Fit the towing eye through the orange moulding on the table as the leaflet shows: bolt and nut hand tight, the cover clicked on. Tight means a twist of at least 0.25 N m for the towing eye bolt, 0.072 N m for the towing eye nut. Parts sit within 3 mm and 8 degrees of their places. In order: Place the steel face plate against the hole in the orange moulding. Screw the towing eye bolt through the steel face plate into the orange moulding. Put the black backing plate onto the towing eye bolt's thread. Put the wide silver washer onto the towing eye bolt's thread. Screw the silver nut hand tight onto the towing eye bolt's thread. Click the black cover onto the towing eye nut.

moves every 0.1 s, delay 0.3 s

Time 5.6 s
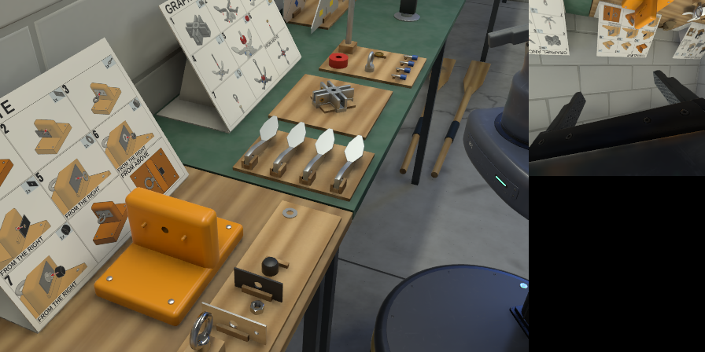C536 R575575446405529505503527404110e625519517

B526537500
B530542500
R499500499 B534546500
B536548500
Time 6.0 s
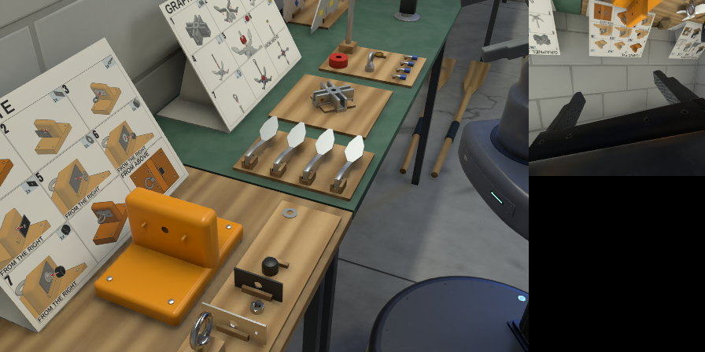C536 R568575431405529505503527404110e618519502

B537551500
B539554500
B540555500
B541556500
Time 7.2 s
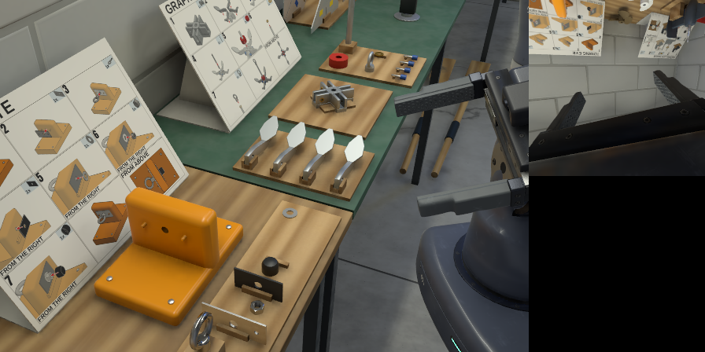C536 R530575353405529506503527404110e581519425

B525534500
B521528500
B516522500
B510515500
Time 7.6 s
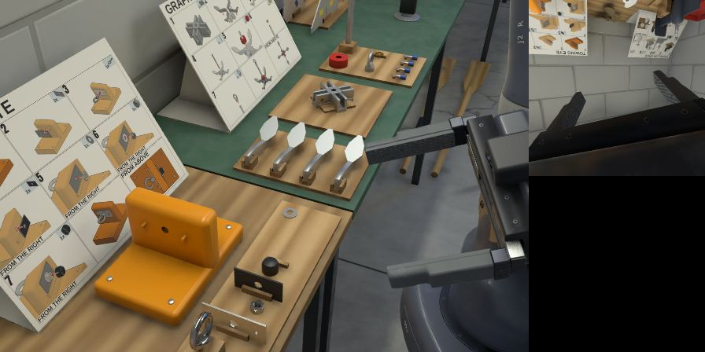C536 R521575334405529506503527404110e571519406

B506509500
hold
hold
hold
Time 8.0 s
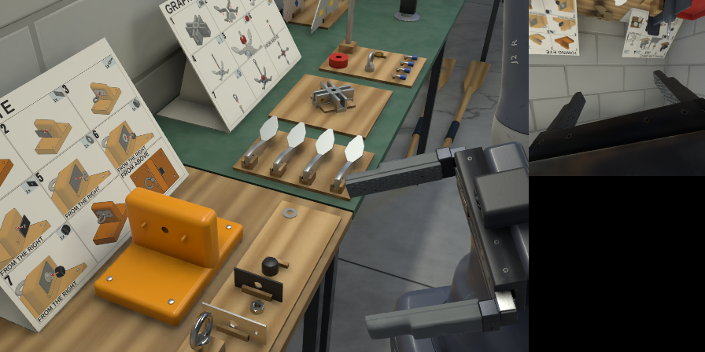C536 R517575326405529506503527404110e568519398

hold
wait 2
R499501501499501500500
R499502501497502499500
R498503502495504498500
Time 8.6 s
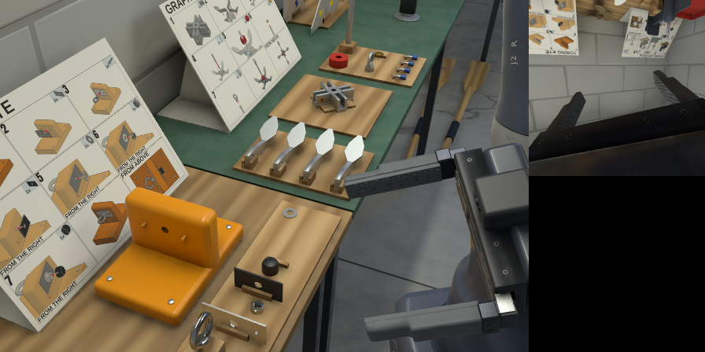C536 R517575326405529506503527404110e567519398

R497505503493507497500
R497508504491509497500
R496510505488511497500
R495511506485513496500
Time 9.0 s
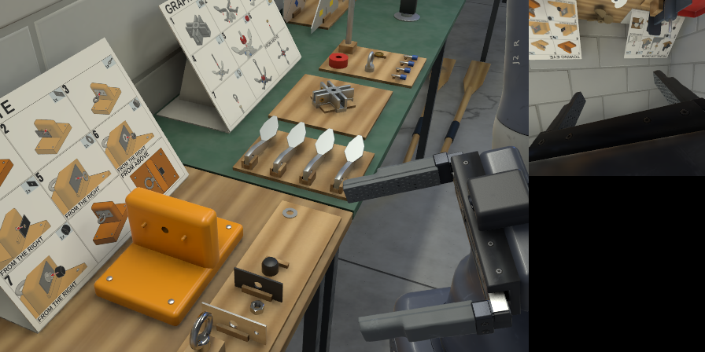C536 R516577327406532509497520402110e569518396

R494513507483516496500
R494514507482518496500
R494516508480521497500
R494518509477523498500
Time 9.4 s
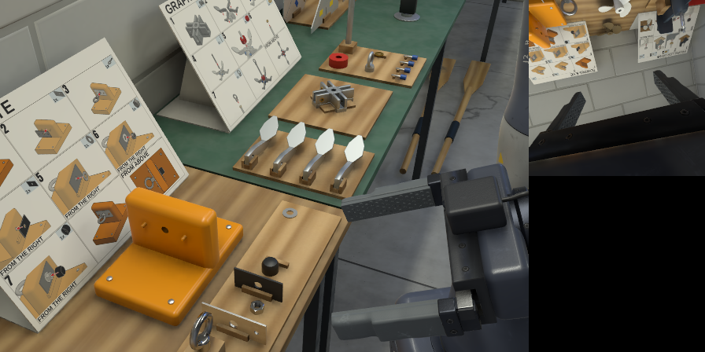C536 R514582329411540520478499403110e574516391

R493519510476527499500
R493520511475530500500
R493522511474532501500
R493523512473535502500
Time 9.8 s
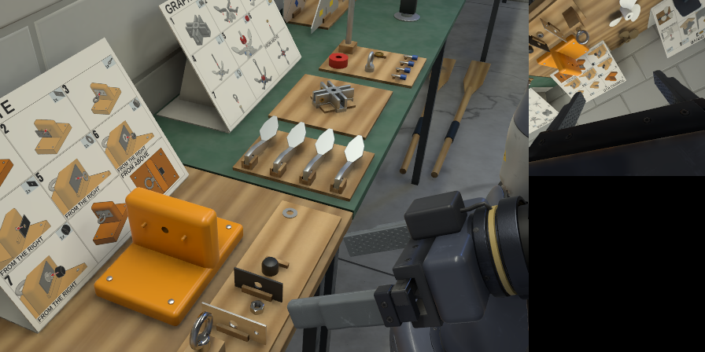C536 R511589333422552534445470422110e578513381

R492523513473537504500
R492523513474540506500
R492524514474544508500
R491525514475546509500
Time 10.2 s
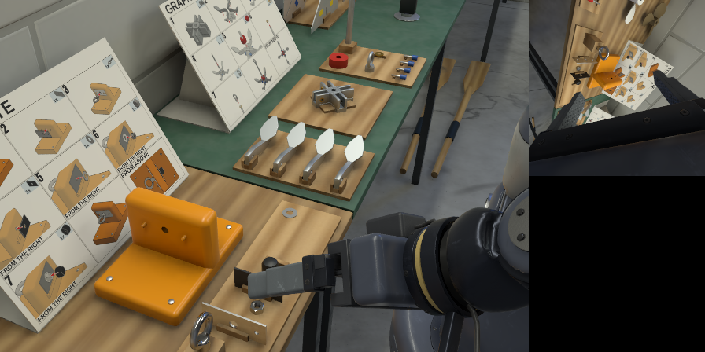C536 R508600338442567546419445477110e578510369

R490525514477547510500
R490524515478549511500
R490523515480549512500
R489523516483550513500
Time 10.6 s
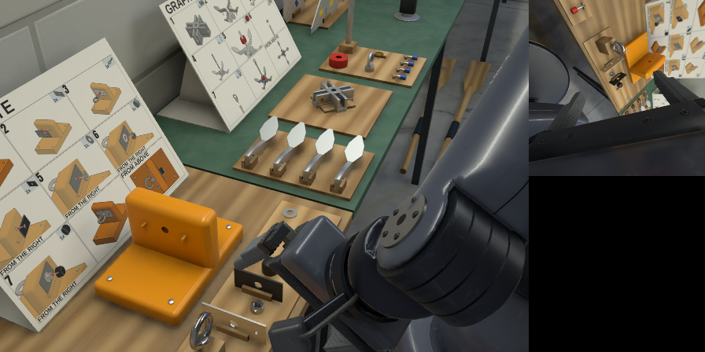C536 R504611345467579551439441553110e571509358

R488523517484551513500
R488522518486551513500
R488521519487550512500
R489520519489548511500
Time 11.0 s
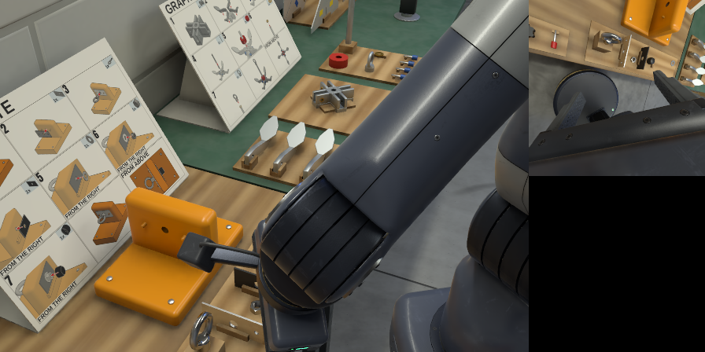C536 R499621351488589544507456590110e561510352

R489519520491548511500
R489517521492546510500
R489516521493543509500
R491515520495539508500
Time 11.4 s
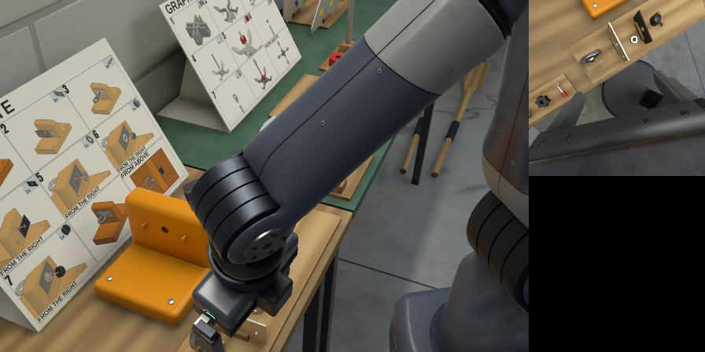C536 R494631360501595532574477563110e549512353

R492514519496536507500
R494513519497532506500
R494510518497529506500
R495508515497525505500
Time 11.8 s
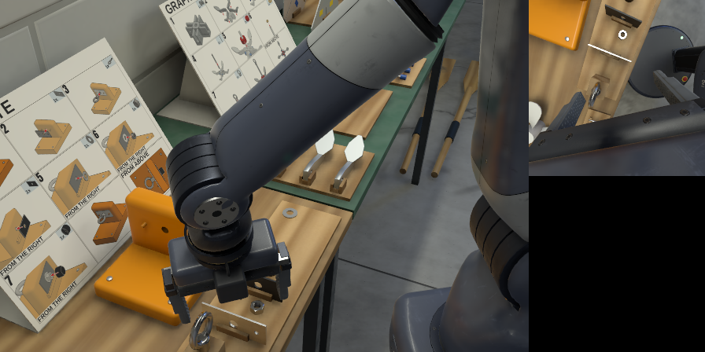C536 R490638369506598521599492509110e540515357

R496507513498521503500
R498506510499517502500
R499504507499511502500
R499502505499507502500
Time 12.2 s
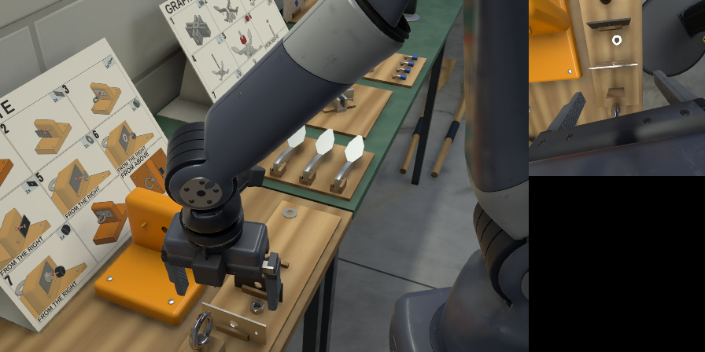C536 R487642376506599514595498469110e535517361

hold
hold
R502509502
R503518504
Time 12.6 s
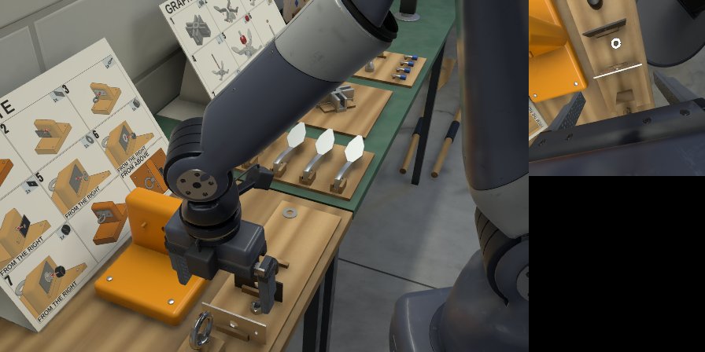C536 R487643378506599512591500458110e534517363

R503522503
R502521502501500500500
R501521501
R501521500
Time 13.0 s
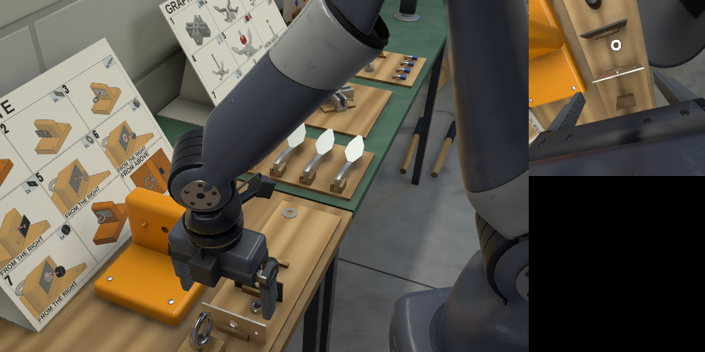C536 R488650379506599512591500458110e529520364

R501519500
R500516500
R500512500
R500508499
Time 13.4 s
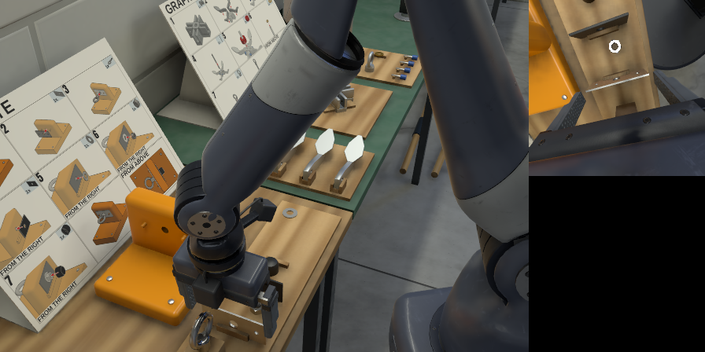C536 R488659379506599513591500458110e521524365

R501504499
hold
R500500501
hold
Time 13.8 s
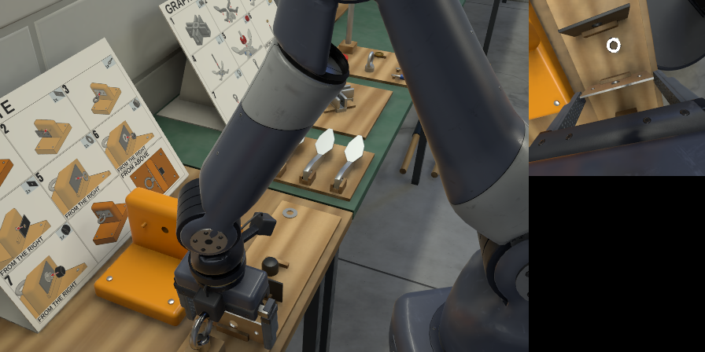C536 R488663379506599513591500458110e518527366

hold
hold
R501499500500500500460
R501499500500500500460
R500500500500500500460
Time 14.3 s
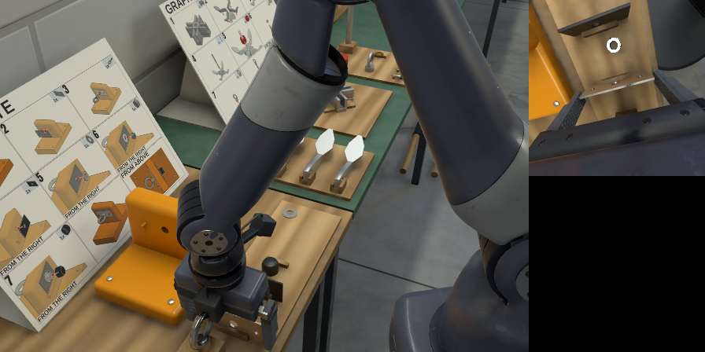C536 R488663379506599513591500458110e517527366

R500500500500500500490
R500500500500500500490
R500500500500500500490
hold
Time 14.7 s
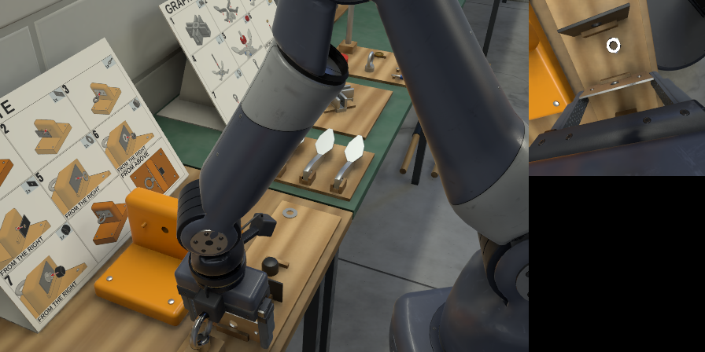C536 R488663379506599513591500458099e518527366

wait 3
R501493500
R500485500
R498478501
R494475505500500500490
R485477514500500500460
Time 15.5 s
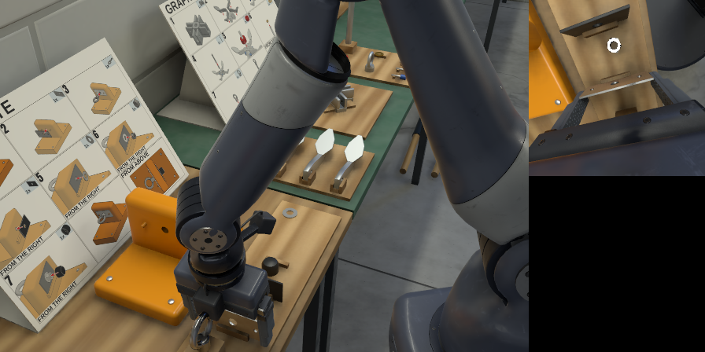C536 R488660379506599513591500458100e520525365

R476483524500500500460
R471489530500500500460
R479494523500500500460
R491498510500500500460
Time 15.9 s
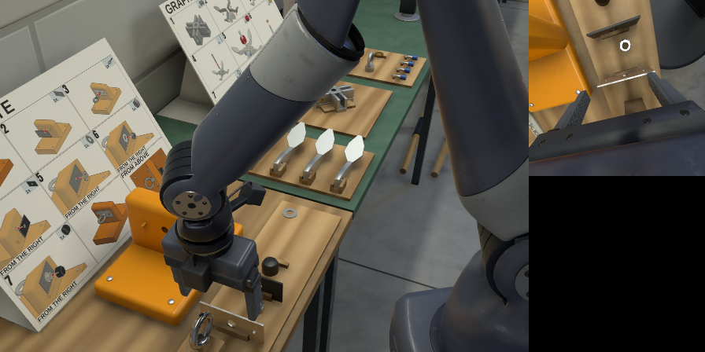C536 R481650385506599513591500458084e525522367

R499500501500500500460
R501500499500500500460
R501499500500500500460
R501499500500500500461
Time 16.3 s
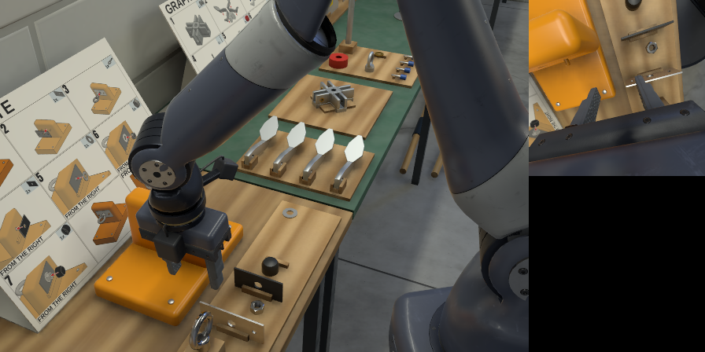C536 R476649391506599513591500458048e523524370

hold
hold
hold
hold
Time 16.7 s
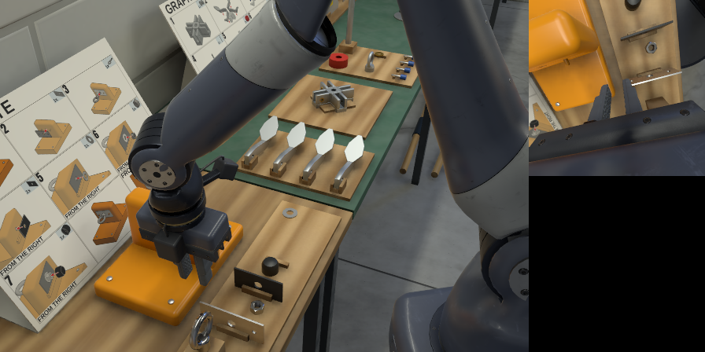C536 R476649391506599513591500458012e523524370

R512498491500500500540
R523497482500500500540
R525501480500500500540
R521507483500500500540
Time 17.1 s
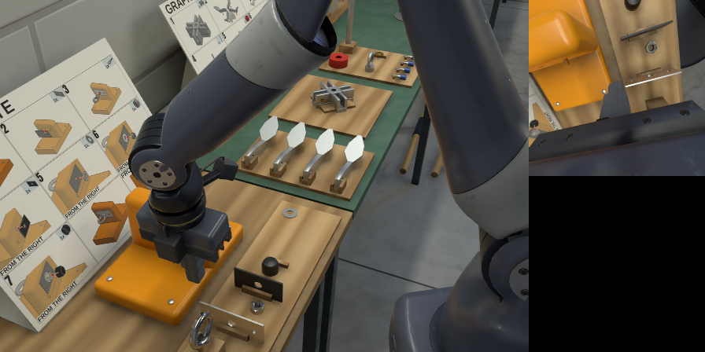C536 R477649389506599513591500458002e524523369

R515509488500501500540
R510508492499501500540
R506504496499500500540
R503501499500500500540
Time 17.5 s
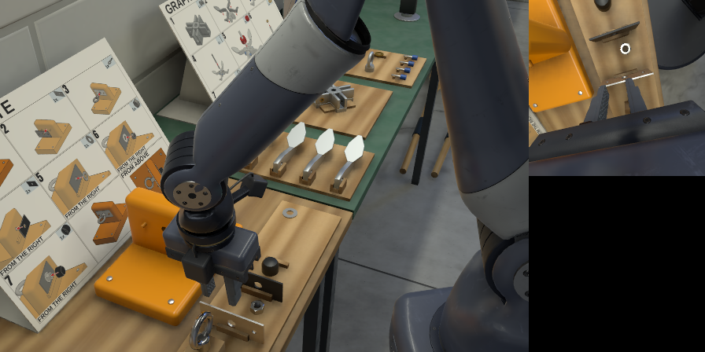C536 R486651382506599513590500457038e527521365

R500500500500500500540
R500500500500500500540
R500499500500500500536
hold
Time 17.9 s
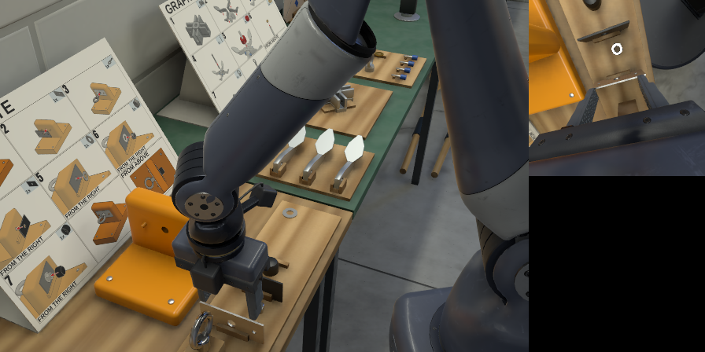C536 R488652381506599512590500457074e527521365

hold
hold
hold
R501510499
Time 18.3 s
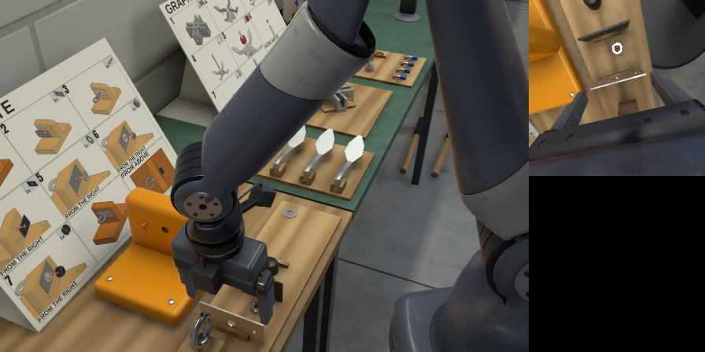C536 R488652381506599512590500457110e527521365

R500520498
R500522498
R499518499
R500513499
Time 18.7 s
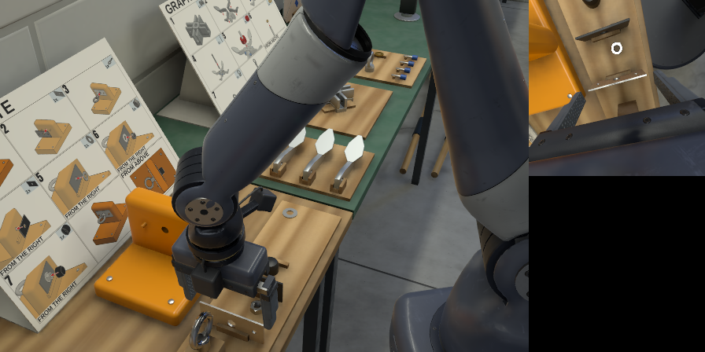C536 R488656380506599512590500457110e523523366

R500509499
hold
hold
hold
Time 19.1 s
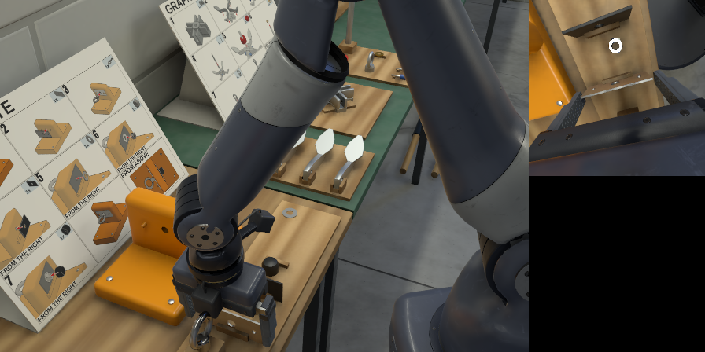C536 R487663380506599512590500457110e517527366

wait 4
R501499501500500501460
R501499501500500501460
R501500500500500500460
R500500500500500500460
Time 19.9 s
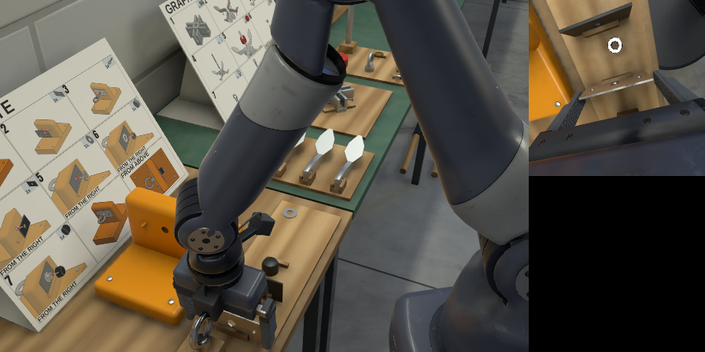C536 R487663380506599512590500457110e518527366

R500500500500500500490
R500500500500500500490
R500500500500500500490
hold
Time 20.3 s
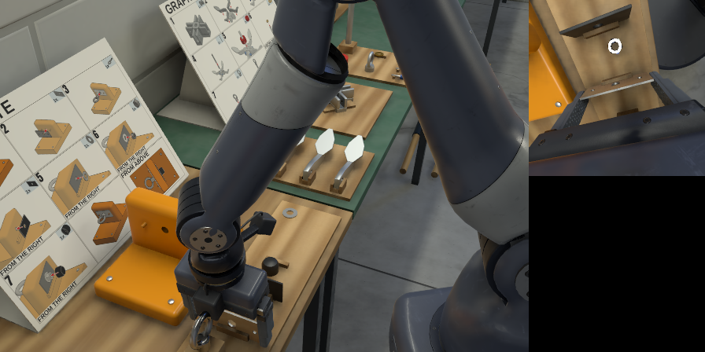C536 R488663380506599513590500457099e518527366

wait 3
R501493500
R500486500
R498479501
R494475504
R485477514
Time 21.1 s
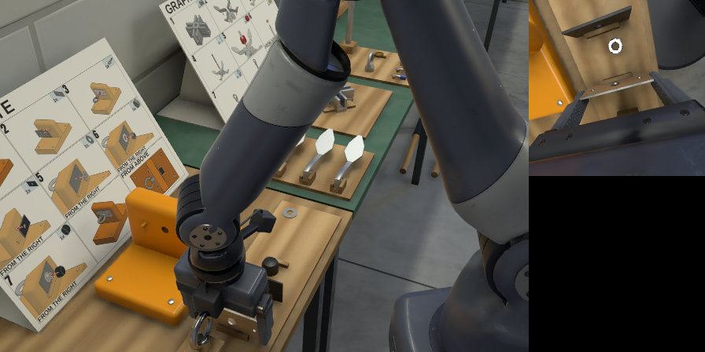C536 R488660380506599513590500457099e520525366

R476482524
R472488530
R471493531500500500500
R469496532
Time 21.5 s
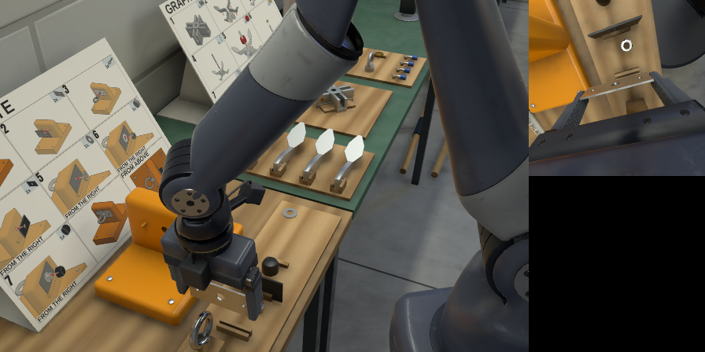C536 R481651386506599512590500457099e525522367

R470498530
R473499528500500501500
R477499524
R482499518
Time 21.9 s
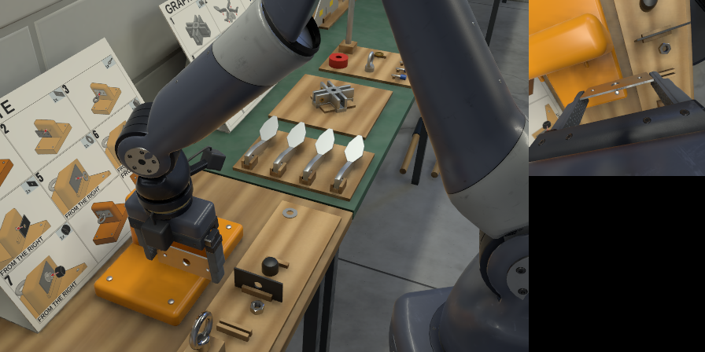C536 R468649399506599512590500457099e519527374

R486500513500499500500
R493500507
hold
hold
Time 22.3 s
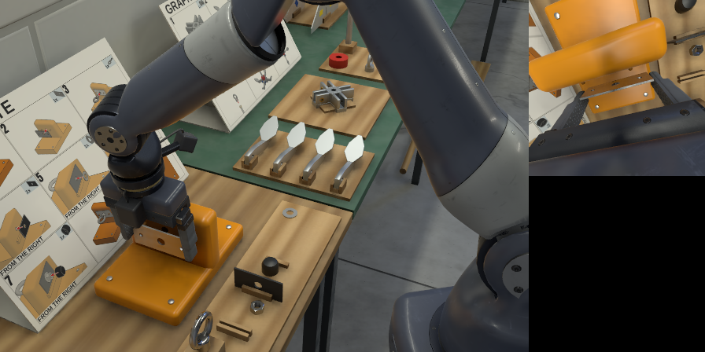C536 R459649408506599512591500458099e514532379

hold
hold
hold
R502499502
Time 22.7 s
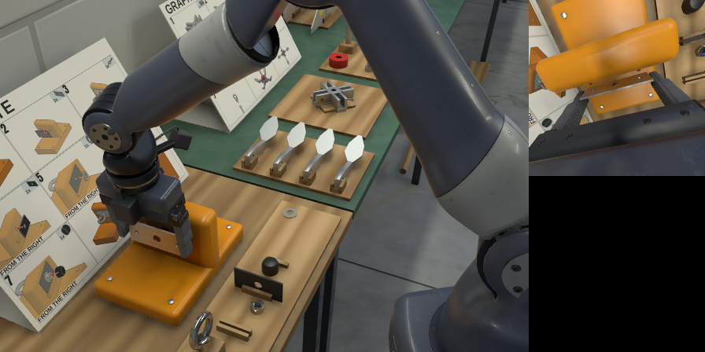C536 R459649408506599512591500458099e514533379

R504499505
R504499506
R503499505
R502499504
R502499503
R502499503
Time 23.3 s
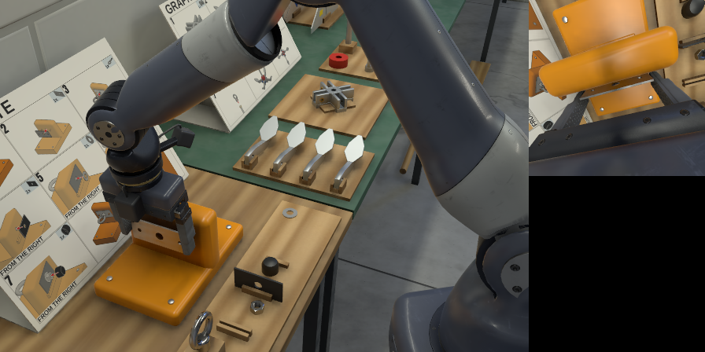C536 R460649410506599512591500458099e514532380

R502499503
R502499503
R502499503
hold
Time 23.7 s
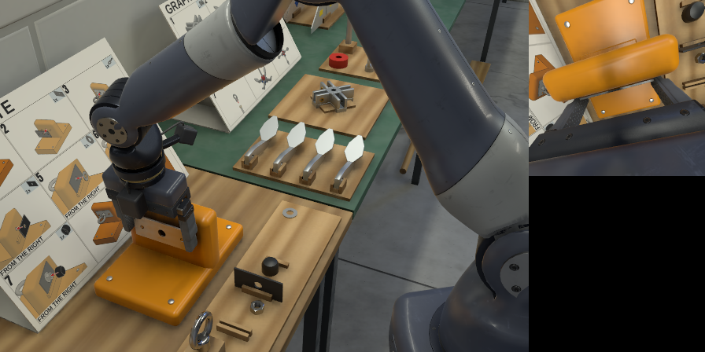C536 R460649412506599512591500458099e515532381

hold
R502499501
R501500501500500500514
hold
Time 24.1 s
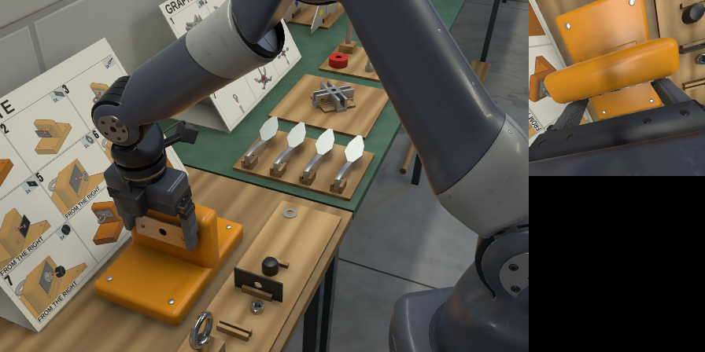C536 R461649412505599511591500458099e515532381

hold
hold
R502500500
hold
hold
